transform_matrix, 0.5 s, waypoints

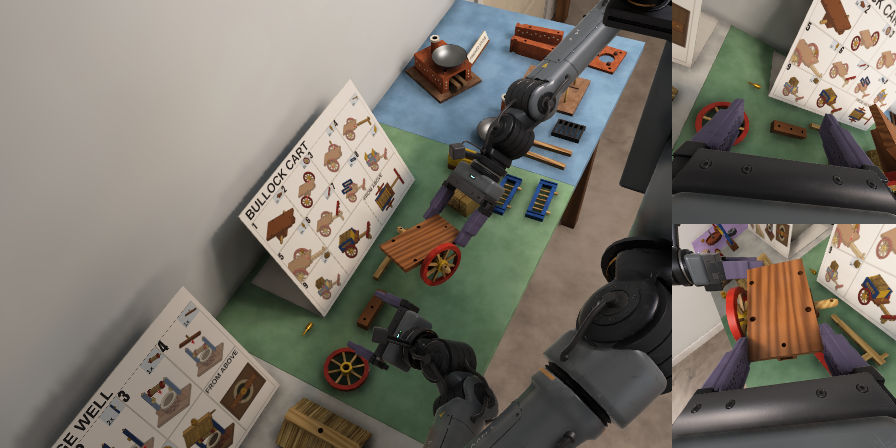R 401 -42 178, 25 78 -57, 89 -42 -18, 84. L 445 189 140, 86 -24 -46, -6 -93 36, 94. Base. Camera 76 681 1234, 39 -48 -79, -85 -51 -12
right matrix: 0.384 0.888 0.253 0.401 0.459 -0.421 0.782 -0.042 0.801 -0.184 -0.570 0.178; gripper: 0.084
left matrix: 0.514 -0.065 0.855 0.445 0.275 -0.932 -0.236 0.189 0.813 0.356 -0.461 0.140; gripper: 0.094
base: 0.000 0.000 0.000

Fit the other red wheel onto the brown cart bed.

right matrix: 0.112 0.991 0.068 0.369 0.610 -0.123 0.783 -0.033 0.784 -0.046 -0.619 0.186; gripper: 0.074
left matrix: 0.558 -0.080 0.826 0.454 0.038 -0.992 -0.122 0.233 0.829 0.100 -0.550 0.083
